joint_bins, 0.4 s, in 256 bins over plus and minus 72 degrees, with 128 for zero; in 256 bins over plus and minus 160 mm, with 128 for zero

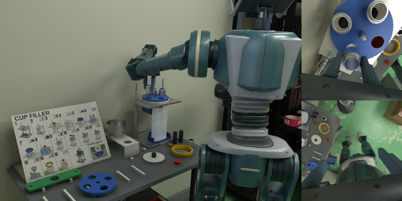R joints 144 17 -92 93 143 -100 81, 288 -12 674, 0 0 -100, 0 -100 0, 110. L joints 48 59 -34 76 65 -103 -21, 481 485 318, -1 0 -100, -43 -90 0, 39. Torso joints 495. Base. Camera -1115 185 705, 95 17 -27, 19 -98 3

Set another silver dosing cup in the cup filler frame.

128 128 128 128 128 128 128 255 123 127 127 126 127 134 127 77 128 128 128 128
